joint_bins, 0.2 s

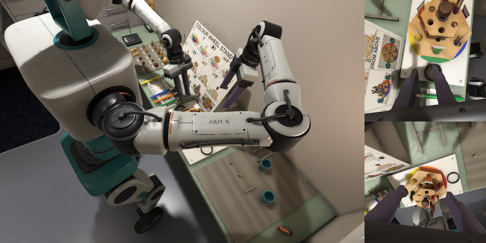R joints 96 44 -90 91 -70 95 88, 452 -195 237, -20 17 -96, -64 -77 0, 90. L joints 96 24 -112 106 -86 50 -7, 406 -11 113, 0 -34 -94, -100 -7 2, 30. Torso joints 374. Base. Camera -13 -482 787, 38 44 -82, 77 -63 2

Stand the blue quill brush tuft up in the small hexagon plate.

128 128 128 128 128 128 128 180 136 102 119 106 136 164 184 60 128 128 128 128
